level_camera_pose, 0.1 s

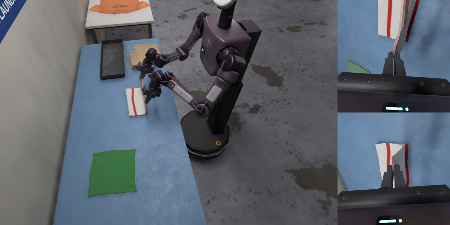R -200 967 1053, -41 91 -10, 88 42 21, 4. L -144 960 821, -41 90 -11, 87 43 24, 3. Base. Camera 1105, 0 80 60, 100 0 0
R450742513459591490588542521004 L464740455459590489587543524003 B500500500

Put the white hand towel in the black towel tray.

R449744513461592490589540521006 L463742455461591489588541524000
